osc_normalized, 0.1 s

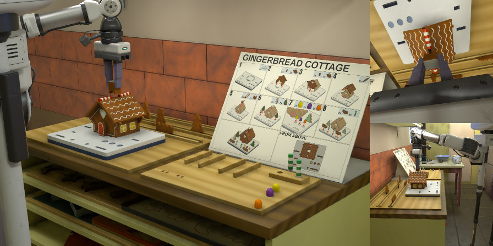R 702 70 1033, 0 0 -100, 17 98 0, 28. Base. Camera -602 -1051 1360, 80 54 -26, 55 -83 -2

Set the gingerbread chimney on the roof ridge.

[0.001, -0.001, -0.019, 0.000, 0.000, 0.000, 0.68, 0.000, 0.000, 0.000]
